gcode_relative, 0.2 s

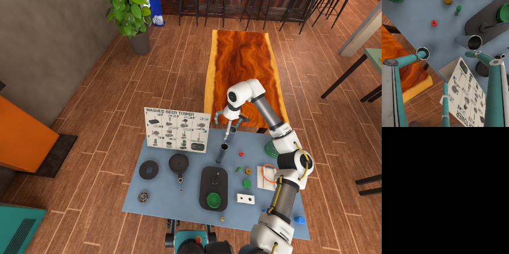R 653 -216 257, 0 0 -100, -28 96 0, 117, tips 0 -65 199, 56 33 200, -56 33 200. Base. Camera 189 -9 1033, 53 0 -85, -2 -100 0

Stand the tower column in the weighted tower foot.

G91 G1 X11.4 Y-11.6 Z-9.6 A0.0 B0.0 C0.0 S117.5
